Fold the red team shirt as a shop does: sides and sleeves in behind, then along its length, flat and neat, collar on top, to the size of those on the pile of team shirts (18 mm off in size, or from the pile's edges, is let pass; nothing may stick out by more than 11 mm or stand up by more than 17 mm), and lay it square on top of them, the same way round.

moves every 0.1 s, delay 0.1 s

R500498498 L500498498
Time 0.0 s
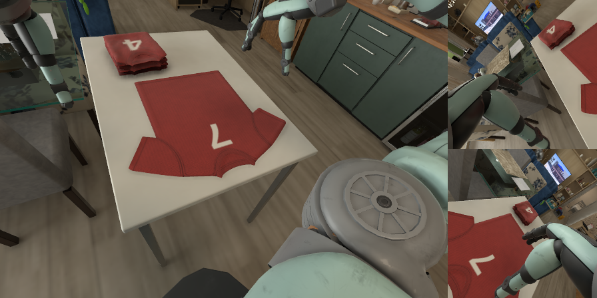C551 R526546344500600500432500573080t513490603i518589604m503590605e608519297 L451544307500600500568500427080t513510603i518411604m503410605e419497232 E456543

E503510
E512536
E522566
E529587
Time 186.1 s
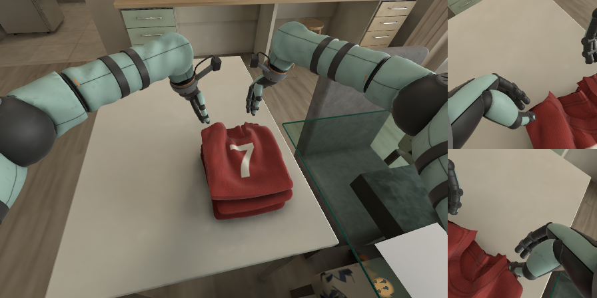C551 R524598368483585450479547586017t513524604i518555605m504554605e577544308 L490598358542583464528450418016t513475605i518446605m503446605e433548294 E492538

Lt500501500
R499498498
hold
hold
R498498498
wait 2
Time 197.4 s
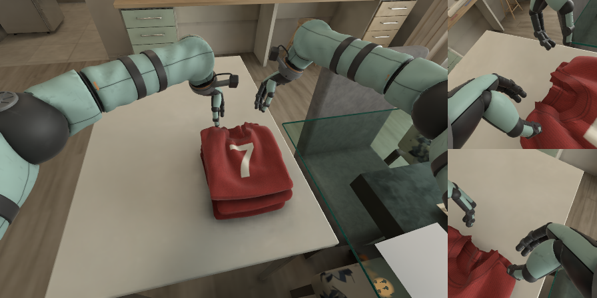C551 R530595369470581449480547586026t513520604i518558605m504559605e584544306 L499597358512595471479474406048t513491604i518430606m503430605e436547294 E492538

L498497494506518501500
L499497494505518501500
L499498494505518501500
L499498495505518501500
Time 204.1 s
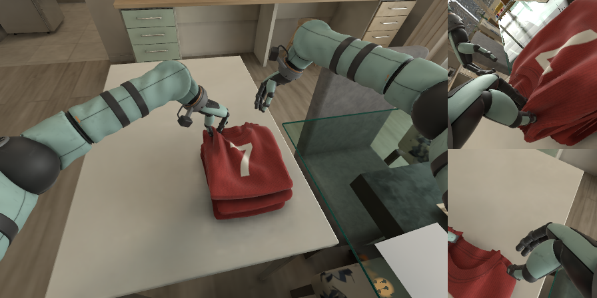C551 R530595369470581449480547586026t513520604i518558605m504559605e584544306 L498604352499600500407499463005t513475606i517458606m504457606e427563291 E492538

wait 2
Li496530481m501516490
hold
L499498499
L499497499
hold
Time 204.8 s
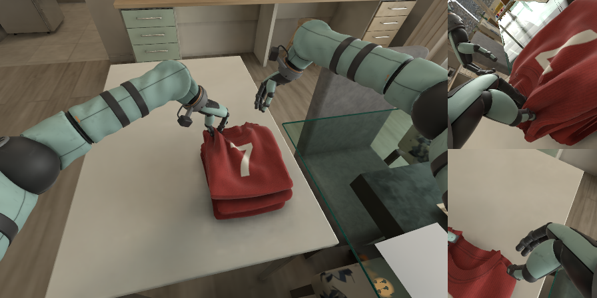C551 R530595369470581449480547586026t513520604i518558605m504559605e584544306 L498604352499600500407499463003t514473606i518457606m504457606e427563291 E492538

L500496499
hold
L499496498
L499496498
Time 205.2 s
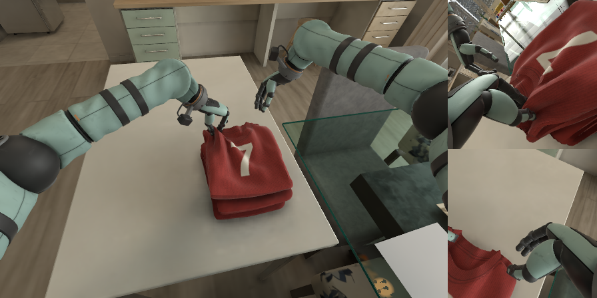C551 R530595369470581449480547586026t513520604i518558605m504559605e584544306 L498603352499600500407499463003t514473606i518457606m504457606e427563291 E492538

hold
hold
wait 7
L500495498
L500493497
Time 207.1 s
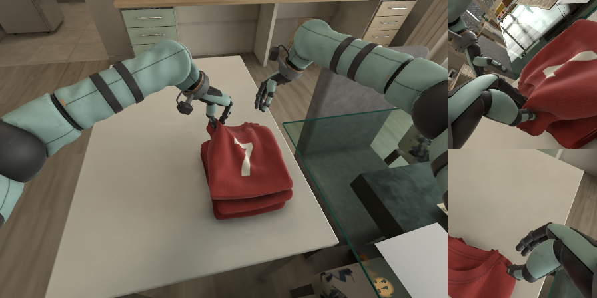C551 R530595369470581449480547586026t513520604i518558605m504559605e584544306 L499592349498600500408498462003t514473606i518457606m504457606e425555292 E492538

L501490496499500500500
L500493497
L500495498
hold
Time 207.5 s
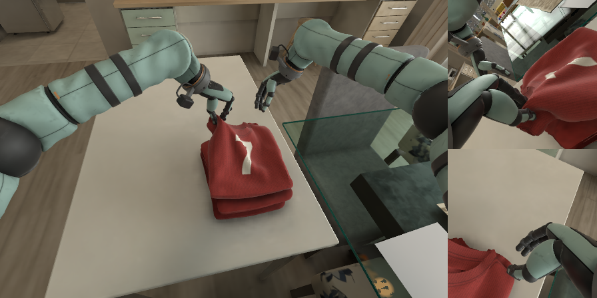C551 R530595369470581449480547586026t513520604i518558605m504559605e584544306 L500589348498600499408498462003t514473606i518457606m504457606e425553292 E492538

hold
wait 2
R498498497t500498500i500503500m500502500
R497498497499499501500
R496497497498498502500t500498500i500502500
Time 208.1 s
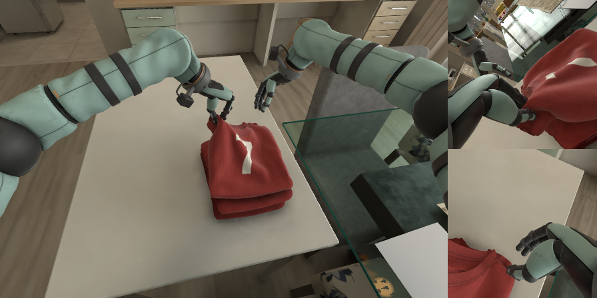C551 R530595369470580449480547586027t513519604i518560605m504560605e584544306 L500589348498600499408498462003t514473606i518457606m504457606e425553292 E492538

R494497496498497503500
R491497495497495504500
R490497494496494504500
R489497493495494505500
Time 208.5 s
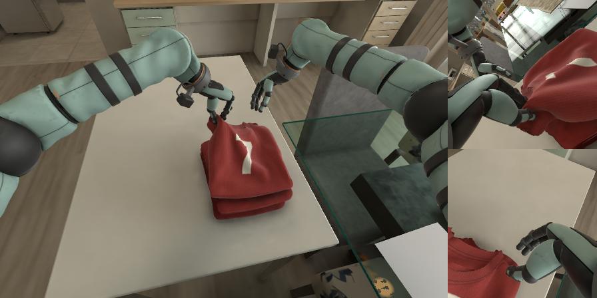C551 R526594367470576442471550581030t512518604i518561605m504561605e581546307 L500589348498600499408498462003t514473606i518457606m504457606e425553292 E492538

R488497493495495505500
R488497493496494505500
R488498492496494505500
R489498492495494505500e480512504
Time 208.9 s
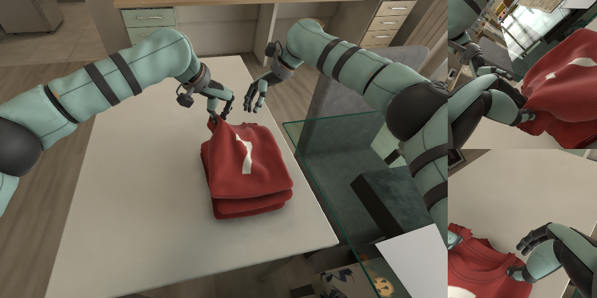C551 R522594365469570435461553575030t512518604i518561605m504561605e577548308 L500589348498600499408498462003t514473606i518457606m504457606e426553292 E492538

R488498492495494505500e478514504
R488499491495494505500e477513503
R488499491495494505500e476511503
R488500491495494505500e474508502
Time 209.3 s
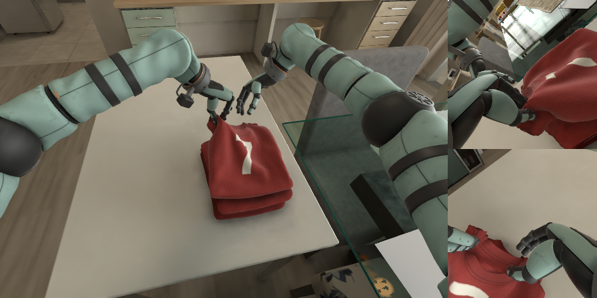C551 R516594362471561426449555566030t512518604i518561605m504561605e568554310 L500589348498600499408498462003t514473606i518457606m504457606e426554292 E492538

R487500490495494505500e473507502
R488504490e482509500
R489509490499499501500e492513499
R491510490e496513498
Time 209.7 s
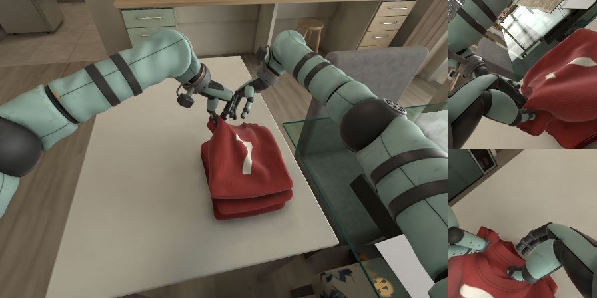C551 R512596359472556422443555560030t512518604i518561605m504561605e563557310 L500589348498600499408498462003t514473606i518457606m504457606e426554292 E492538

R493510492e496511499
R495506494
R497504495
R498500497
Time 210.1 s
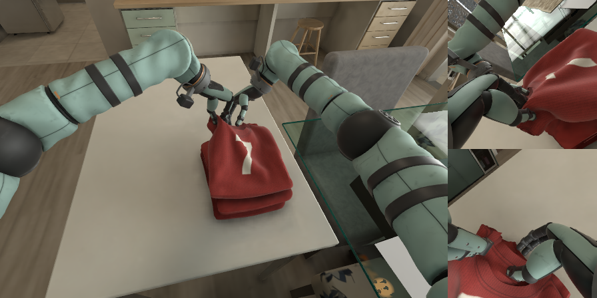C551 R509600357472556422443555560030t512518604i518561605m504561605e564562309 L500589348498600499408498462003t514473606i518457606m504457606e426554292 E492538

hold
hold
R500498497
hold
hold
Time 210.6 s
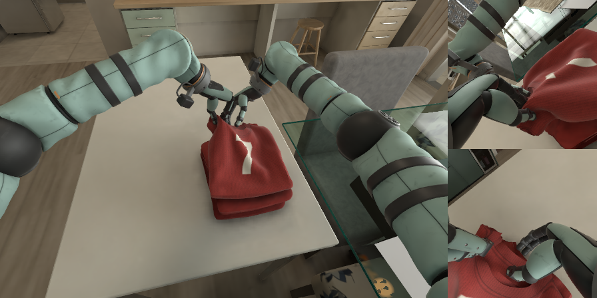C551 R509600357472556422443555560030t512518604i518561605m504561605e564562309 L500589348498600499408498462003t514473606i518457606m504457606e426554292 E492538

hold
hold
hold
R501498497
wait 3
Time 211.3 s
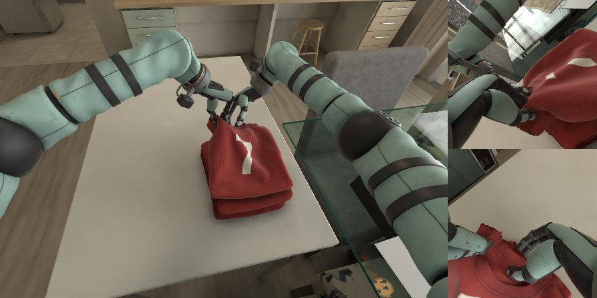C551 R509600357472556422443555560030t512518604i518561605m504561605e564562309 L500589348498600499408498462003t514473606i518457606m504457606e426554292 E492538

R500498496
R500498495
R501498494
R501498493
R500498493500499500500
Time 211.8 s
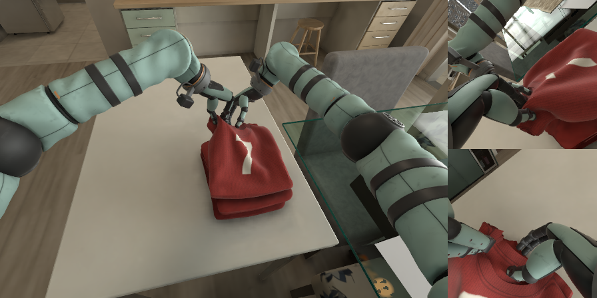C551 R509600356472556422443555560030t512518604i518561605m504561605e566563309 L500589348498600499408498462003t514473606i518457606m504457606e426554292 E492538

R500498495
hold
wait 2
Rt500503500i500497500m500497500
Rt500505500i500494500m500495500
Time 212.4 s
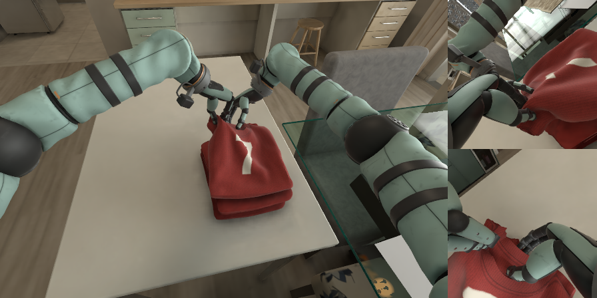C551 R509600354473556422442556560029t512518604i518561605m504561605e568564308 L500589348498600499408498462003t514473606i518457606m504457606e426554292 E492538

hold
Rt500504500i500494500m500495500
Rt500504500i500494500m500495500
Ri500494500m500495500
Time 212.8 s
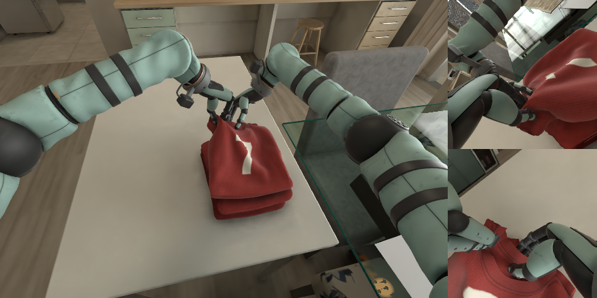C551 R509600354473556422442556560017t513524604i518553606m504554605e568564308 L500589348498600499408498462003t514473606i518457606m504457606e426554292 E492538

Rt500504500i500494500m500495500
Rt500504500i500494500m500495500
Rt500504500i500494500m500495500
Rt500504500i500493499m500495500
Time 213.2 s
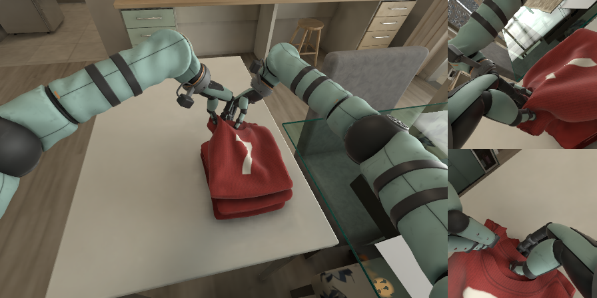C551 R509600354473556422442556560007t513528604i518547606m504548605e568564308 L500589348498600499408498462003t514473606i518457606m504457606e426554292 E492538

Rt500504500i500493499m500495500
Rt500504500i500494499m500495500
Rt500505500i500495499m500495500
Rt500506500m500494500
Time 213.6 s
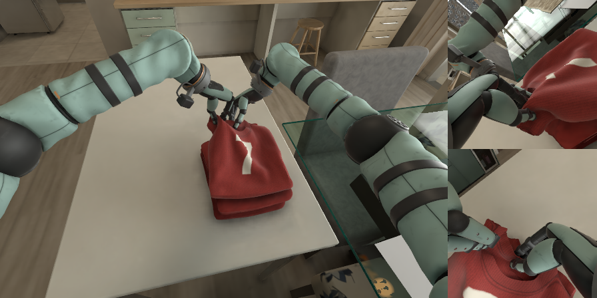C551 R509600354473556422442556560001t513530605i518542606m504544606e568564308 L500589348498600499408498462003t514473606i518457606m504457606e426554292 E492538

Rt500504499m500499499
Rt502520492i497486494m500494496
Rt505535481i495476486m501488492
Rt507543471i494470480m501485490
Rt507541472i493472481m502485491
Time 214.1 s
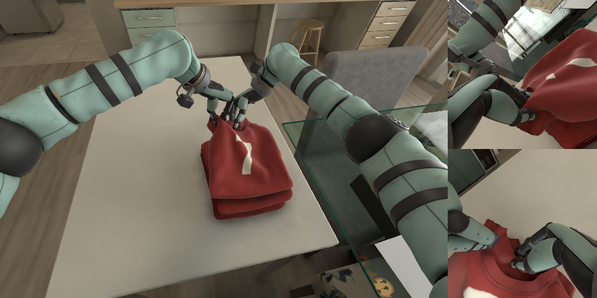C551 R509600354473556422442555560000t512533604i519540605m504541605e568563308 L500589348498600499408498462003t514472606i518457606m504457606e426554292 E492538

hold
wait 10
R500499497500500499500 L499500498
R500499498501501498500 L498503499
R500499498501501498500 L497506499
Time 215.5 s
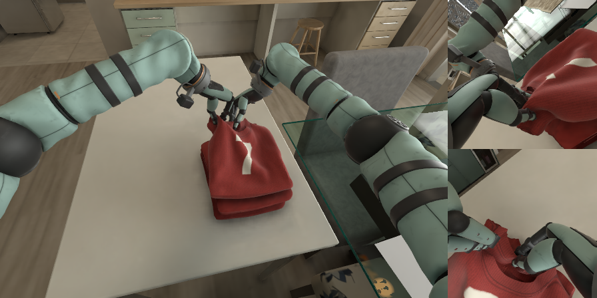C551 R509600354473556422443556560000t512533604i519540605m503541605e568563308 L500590348498600499408498462003t514472606i518457606m504457606e425554292 E492538

R500500498502501497500 L496508498
R500501498502501496500 L496510499
R500500499502501496500 L496511499
R500500499502501496500 L496512498
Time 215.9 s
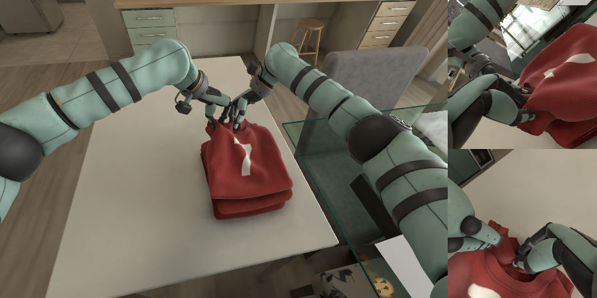C551 R509601354475559424446557562000t512533604i519540605m503541605e569563308 L498594349498600499408498462003t514472606i518457606m504457606e424557291 E492538

R500500498502501496500 L495512498
R500500498502501497500 L496511499
R500500499502501497500 L496510499
R501499499502500497500 L497507499
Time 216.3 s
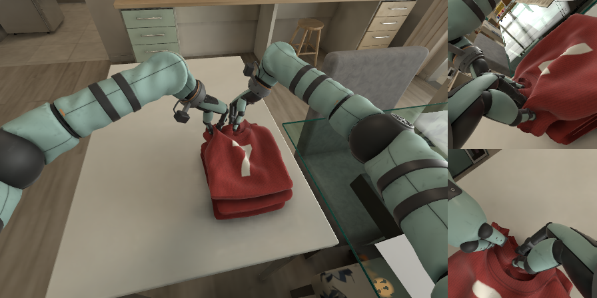C551 R509602354476562425450558564000t512534604i519540605m503540605e570563308 L497599349499600499408498462003t514472606i518456606m504457606e424560291 E492538

R501498499 L498504499
hold
hold
hold
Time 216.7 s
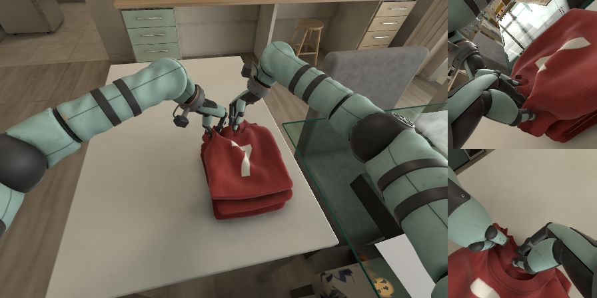C551 R509603355478564427452558565000t512534604i519540605m503540605e570562308 L496602349499600499408498462003t514472606i518456606m504457606e423561290 E492538

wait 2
L500498499
hold
L499499498
hold
Lt505457474i496529483m501514491
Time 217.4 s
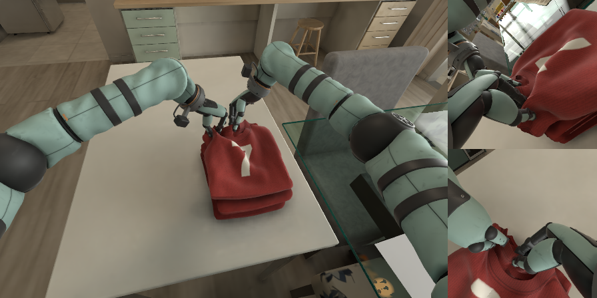C551 R509602355478564427452558565000t512534604i519540605m503540605e570562308 L497602349499600499408498462003t514472606i518456606m504457606e423561290 E492538

Lt502472487i498513493m500503496
Lt500499497i500490500m500487499
Lt499513499i500481500m500479500
Lt499517499i499480498m500481499
Lt499518500i499484497m500486500
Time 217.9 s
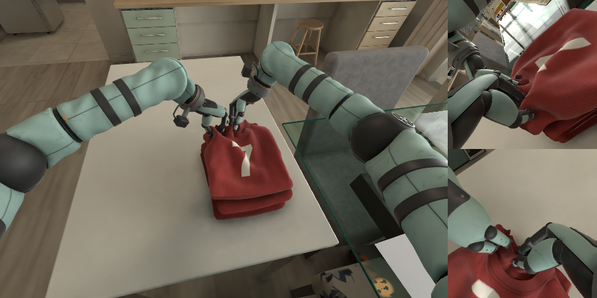C551 R510602355478564427452558565000t512534604i519540605m503540605e570562308 L496602349498600499408498462020t513476604i518444606m503443605e423561290 E492538

Lt500507500i499494499m500496500
Lt500501500i500500501
Li500503501m500502500
hold
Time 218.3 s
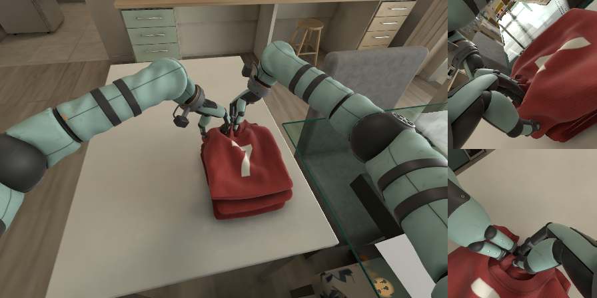C551 R510602355478564426451558565000t512534604i519540605m503540605e570562308 L496602349498600499408498462039t513487604i517434605m503435605e423561290 E492538

hold
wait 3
L499497499
L498494499
L496490498
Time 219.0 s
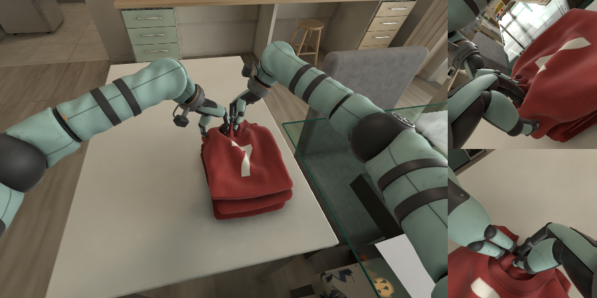C551 R510602355478564426451558565000t512534604i519540605m503540605e570562308 L496601349498600499408498462037t513486604i517436605m503436605e423561290 E492538

L494486497
L493484497501499500500
L490484497501496498500
L488485496501495497500
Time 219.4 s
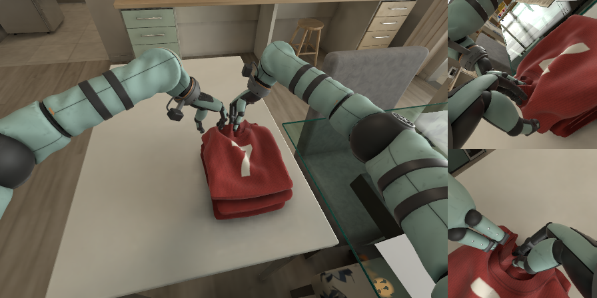C551 R510602355478564426451558565000t512534604i519540605m503540605e570562308 L493595348500600500409500459037t513486604i517436605m503436605e419558290 E492538

L486487495502495497500
L485489495502495497500
L485492496501495497500
L486495496501496498500
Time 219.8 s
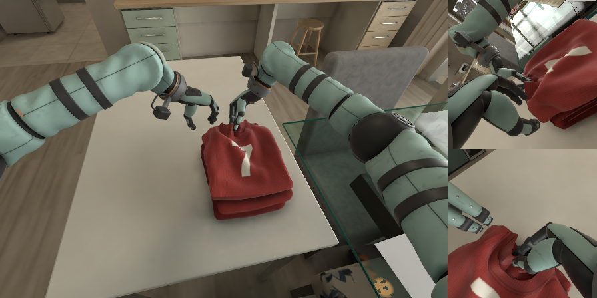C551 R510602355478564426451558565000t512534604i519540605m503540605e570562308 L487591347504600503412505452037t513486604i517436605m503436605e411557287 E492538

L489497496501497498500
L493498497500498499500
hold
hold
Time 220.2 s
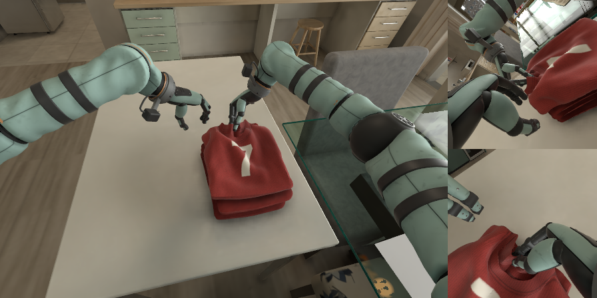C551 R510602355478564426451558565000t512534604i519540605m503540605e570562308 L484590346506600504414507450037t513486604i517436605m503436605e407558285 E492538

hold
L500498499
hold
R500497498501501499500 L498498498
R500495498 L495498498501499499500
R500491497501501499500 L491497498
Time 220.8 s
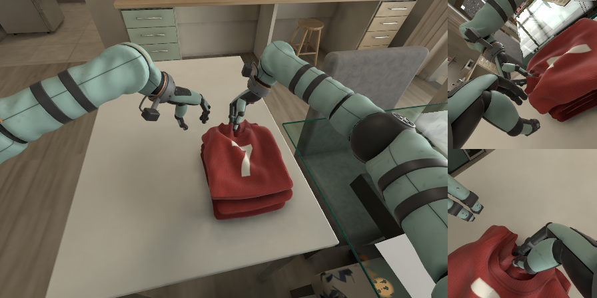C551 R510602355478565427452558566000t512534604i519540605m503540605e570562308 L483590346506600503414507450037t513486604i517436605m503436605e407558285 E492538

R500488496502501499500 L488495499501499499500
R501485495503501498500 L486495498501498498500
R502482495504501497500 L484495498501498498500
R501480494504502497500 L483495498501498498500
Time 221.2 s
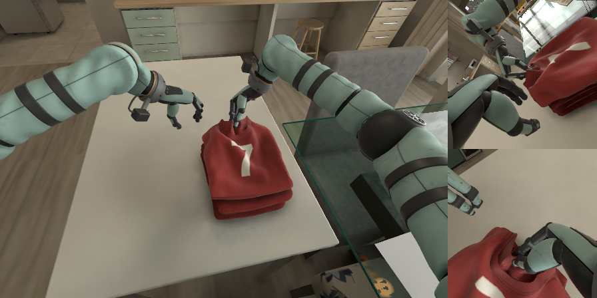C551 R510597353479568430455557569000t512534604i519540605m503540605e574559308 L478589346508600505416510447037t513486604i517436605m503436605e401558281 E492538

R501480493504502498500 L483495498501498498500
R502480492504502498500 L484496498501498498500
R502480491505502497500 L486496498
R502480490505501497500 L489496498501499499500
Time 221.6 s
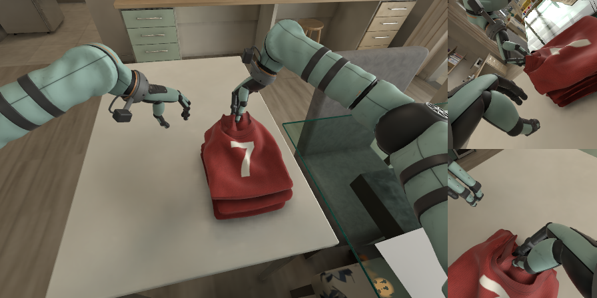C551 R510590351479573435458554573000t512534604i519540605m503540605e579556308 L471588345511599507417513445037t513486604i517436605m503436605e397558278 E492538

R502480489504501498500 L493497498
R503482489504502498500 L496498499500499500500
R503483489504502498500
R502485490503501498500
